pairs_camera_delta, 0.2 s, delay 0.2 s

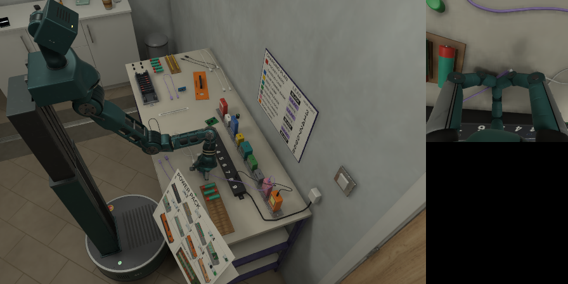R -45 155 1542, -17 58 80, -13 -81 57, 0, tips 0 -9 135, 6 4 131, -8 5 135. Base. Camera 1298, 1 -64 -77

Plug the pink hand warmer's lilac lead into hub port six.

position x=+0 y=-23 z=-26 rotation rx=+0.0 ry=+0.0 rz=-0.1 grip=-1 thumb thumb_x=+0 thumb_y=+11 thumb_z=-8 index index_x=-9 index_y=-5 index_z=-6 middle middle_x=+15 middle_y=-8 middle_z=-13 | base forward=+0 left=+0 turn_left=+0.0
